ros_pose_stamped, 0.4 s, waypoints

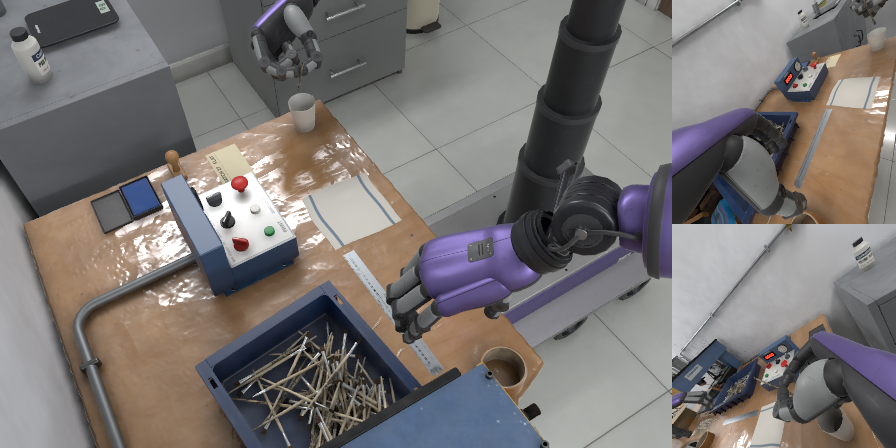R 584 -287 201, 9 96 -27, 99 -12 -11, 0, tips 28 71 196, 32 92 198, 11 78 113, -18 74 100, -38 72 91. L 631 359 157, 0 0 -100, -82 57 0, 112, tips 26 -13 218, 37 -151 219, 7 -151 219, -22 -152 213, -48 -156 191. Camera 1043 774 1129, -27 -55 -79, -87 50 -5
right_pose: {position: {x: 0.5843, y: -0.2870, z: 0.2005}, orientation: {x: -0.618, y: -0.502, z: -0.422, w: 0.434}}
right_gripper: {position: 0.0000}
right_thumb: {thumb_x: 0.0285, thumb_y: 0.0706, thumb_z: 0.1961}
right_index: {index_x: 0.0325, index_y: 0.0919, index_z: 0.1980}
right_middle: {middle_x: 0.0109, middle_y: 0.0784, middle_z: 0.1125}
right_ring: {ring_x: -0.0180, ring_y: 0.0743, ring_z: 0.1003}
right_little: {little_x: -0.0384, little_y: 0.0720, little_z: 0.0911}
left_pose: {position: {x: 0.6314, y: 0.3593, z: 0.1570}, orientation: {x: 0.464, y: -0.886, z: 0.001, w: 0.001}}
left_gripper: {position: 0.1117}
left_thumb: {thumb_x: 0.0262, thumb_y: -0.0132, thumb_z: 0.2178}
left_index: {index_x: 0.0366, index_y: -0.1509, index_z: 0.2195}
left_middle: {middle_x: 0.0072, middle_y: -0.1513, middle_z: 0.2192}
left_ring: {ring_x: -0.0216, ring_y: -0.1524, ring_z: 0.2127}
left_little: {little_x: -0.0477, little_y: -0.1559, little_z: 0.1910}

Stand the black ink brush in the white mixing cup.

right_pose: {position: {x: 0.5768, y: -0.3001, z: 0.1964}, orientation: {x: -0.616, y: -0.499, z: -0.424, w: 0.438}}
right_thumb: {thumb_x: 0.0287, thumb_y: 0.0743, thumb_z: 0.1948}
right_index: {index_x: 0.0331, index_y: 0.0881, index_z: 0.1960}
right_middle: {middle_x: 0.0110, middle_y: 0.0777, middle_z: 0.1132}
right_ring: {ring_x: -0.0183, ring_y: 0.0748, ring_z: 0.0998}
right_little: {little_x: -0.0371, little_y: 0.0715, little_z: 0.0914}
left_pose: {position: {x: 0.6315, y: 0.3597, z: 0.1568}, orientation: {x: 0.464, y: -0.886, z: 0.001, w: 0.001}}
left_gripper: {position: 0.1121}
left_thumb: {thumb_x: 0.0263, thumb_y: -0.0126, thumb_z: 0.2178}
left_index: {index_x: 0.0366, index_y: -0.1512, index_z: 0.2195}
left_middle: {middle_x: 0.0071, middle_y: -0.1512, middle_z: 0.2192}
left_ring: {ring_x: -0.0217, ring_y: -0.1526, ring_z: 0.2127}
left_little: {little_x: -0.0479, little_y: -0.1564, little_z: 0.1909}
